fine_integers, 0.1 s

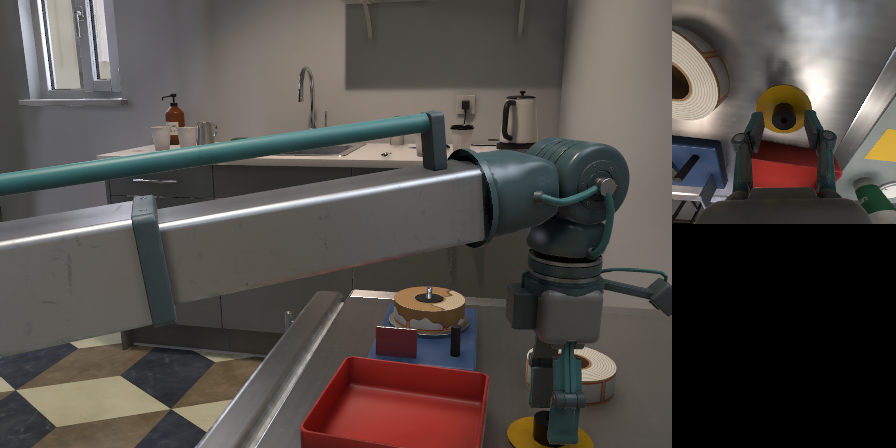R 835 471 33, 0 0 -100, 20 -98 0, 52. Camera 759 -88 346, -23 94 -23, 97 24 -1
83492,47062,3264,-31227,-3113,55,5222

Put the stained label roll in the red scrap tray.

83379,47337,7815,-31073,-3442,-689,5219
